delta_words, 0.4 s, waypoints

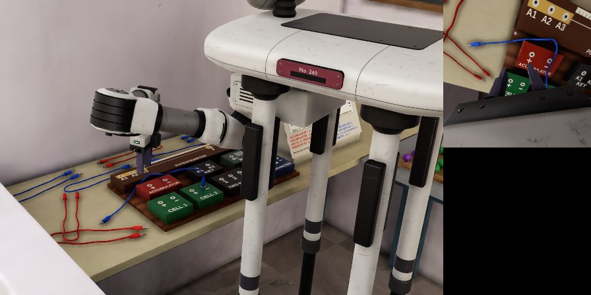R -218 736 1435, -8 100 4, 30 -2 95, 42. Base. Camera 1676, 1 42 91, 100 -3 0

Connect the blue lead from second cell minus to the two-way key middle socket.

R left 63 down 12 near 38 ccw 29 tipleft 16 B500500500
